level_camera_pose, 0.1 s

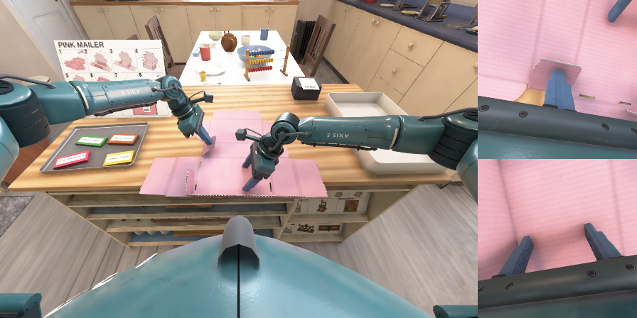R 24 456 338, -42 91 0, 0 0 100, 80. L -107 422 465, 43 90 -3, -2 -2 -100, 0. Base. Head 0 48. Camera 1273, 0 74 67, 100 0 0
R506614335458591500500500600080 L473605366543590497498498400000 B500500500 E500500

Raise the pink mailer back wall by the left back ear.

R506615335458591499501501600080 L476611366533594497498498400000
